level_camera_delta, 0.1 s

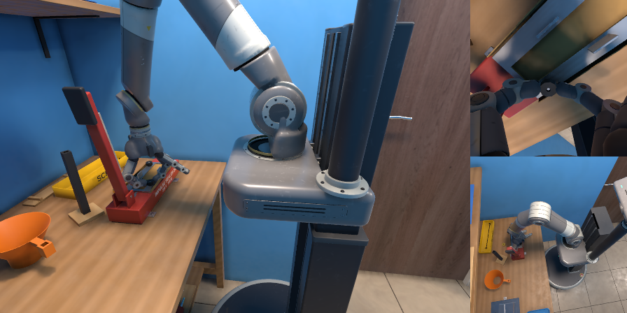R -294 432 714, 0 100 0, 76 0 65, 21, tips 0 -24 158, 30 124 158, 0 21 160, -30 125 157. Base. Camera 511, 0 43 90, 100 1 0

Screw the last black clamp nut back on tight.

R501500499499535500482t500516491i500492506m500475484r500492507 B500500500
